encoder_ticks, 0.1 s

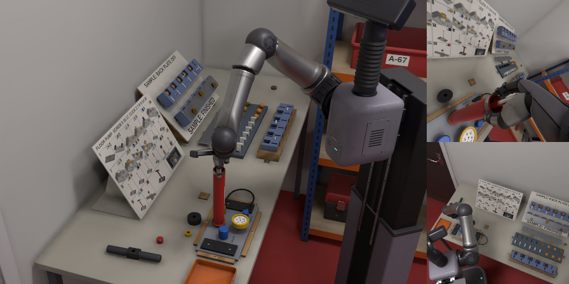R joints 133 6 28 104 126 76 -15, 430 -131 228, 1 0 -100, -32 -95 0, 30, tips 12 17 105, 21 60 105, 5 60 105, -8 36 47. Torso joints 828. Base. Camera 814 1074 1126, -25 -81 -53, -96 29 0
3556,2121,2372,3229,3481,2915,1876,30,12,17,105,21,60,105,5,60,105,-8,36,47,828,0,0,2048

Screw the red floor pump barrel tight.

3539,2125,2367,3187,3539,2945,1922,15,15,43,96,18,49,102,5,49,101,-8,35,47,828,0,0,2048
